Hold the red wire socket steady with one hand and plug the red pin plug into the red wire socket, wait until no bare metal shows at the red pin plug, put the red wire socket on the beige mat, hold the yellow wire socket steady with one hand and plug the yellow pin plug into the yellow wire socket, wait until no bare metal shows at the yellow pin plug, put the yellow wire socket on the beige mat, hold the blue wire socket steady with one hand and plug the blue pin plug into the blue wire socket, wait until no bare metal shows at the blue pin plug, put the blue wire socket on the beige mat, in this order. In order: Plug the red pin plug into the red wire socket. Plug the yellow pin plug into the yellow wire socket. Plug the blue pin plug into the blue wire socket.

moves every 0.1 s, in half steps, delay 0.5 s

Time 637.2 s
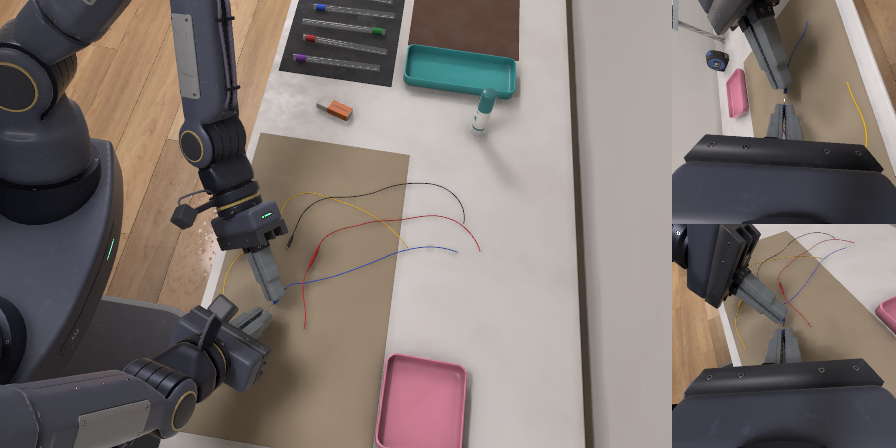C557 R483714353541559569586500449004e432614278 L487715360538562431443574535004e459613441

R499498503 L495498494
hold
hold
R499498503502500499500 L494498492
L491498487
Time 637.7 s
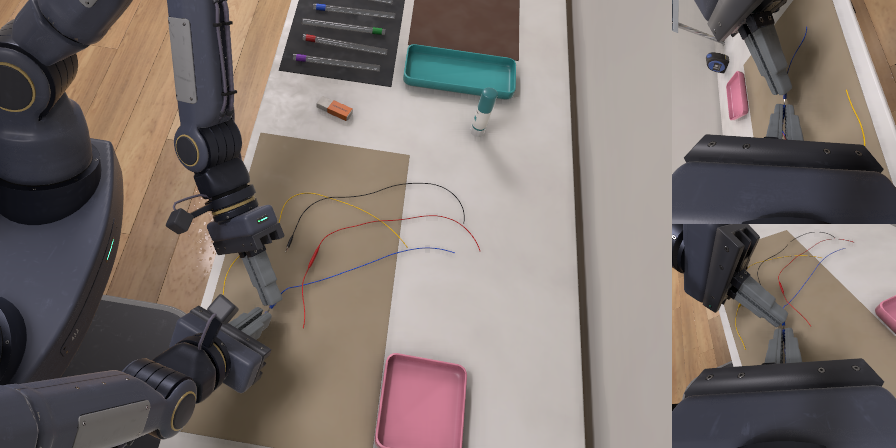C557 R483714352541559569586500449004e432614278 L486715358539562431442574534004e460612439

L487498484
L487498484
R501498506
hold
L496498497
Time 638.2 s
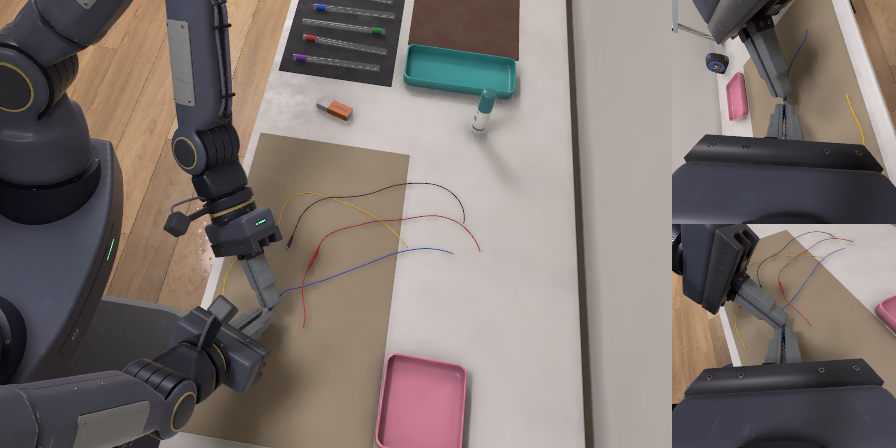C557 R483714352541559569586500449004e432614278 L486715357539562432442574534004e459612438

L499498503
L501498506
L501500506
hold
hold
